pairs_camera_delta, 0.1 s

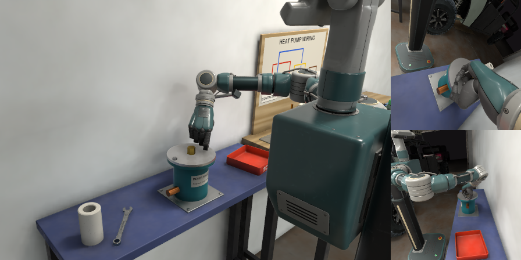R 34 61 1128, -3 93 38, -14 37 -92, 2, tips 18 34 105, 19 58 108, 6 45 62, -10 43 56, -22 42 51. Camera 1407, 2 -93 -38

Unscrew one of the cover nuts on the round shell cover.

position x=+0 y=+1 z=-1 rotation rx=+0.2 ry=-16.0 rz=-7.2 grip=-2 thumb thumb_x=+0 thumb_y=+7 thumb_z=-4 index index_x=+1 index_y=-9 index_z=-5 middle middle_x=+0 middle_y=+0 middle_z=+0 ring ring_x=+0 ring_y=+0 ring_z=+0 little little_x=+1 little_y=-1 little_z=+1
